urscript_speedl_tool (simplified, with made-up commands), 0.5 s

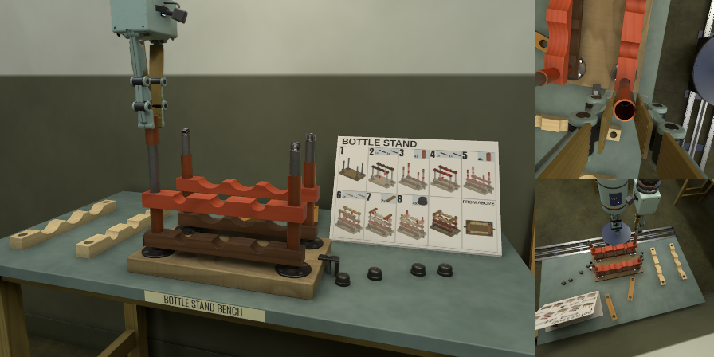R -248 69 876, 0 100 -1, -29 -1 -96, 27. Base. Camera 412, 0 23 97, 100 0 0

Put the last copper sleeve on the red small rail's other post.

speedl(in_tool([-0.001, 0.001, 0.170, 0.00, 0.00, 0.00]), a=5)
rq_move(230)
set_base([0.000, 0.000, 0.000])
